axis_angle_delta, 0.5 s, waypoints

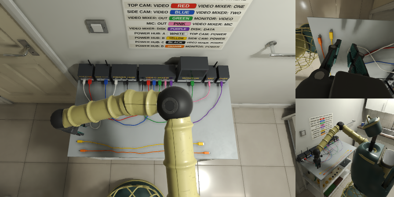R 579 232 91, 2 0 -100, 95 -30 2, 31. Base. Camera 371 -115 1119, 33 -1 -94, -4 -100 0

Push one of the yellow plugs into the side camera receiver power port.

position: -5.5 -0.3 -3.8; rotation: -0.02 0.04 1.00 13.1
base: 0.0 0.0 0.0
